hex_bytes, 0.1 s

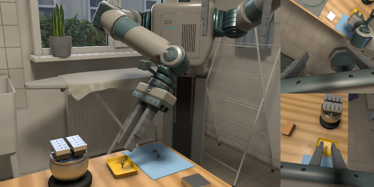R -36 296 639, -51 81 -30, -51 1 86, 26. L 236 11 687, 0 100 0, -95 0 32, 128. Camera 367, 0 24 97, 100 0 0

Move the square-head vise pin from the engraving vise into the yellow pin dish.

83C7FE73F800800800CC7800800800800800800000
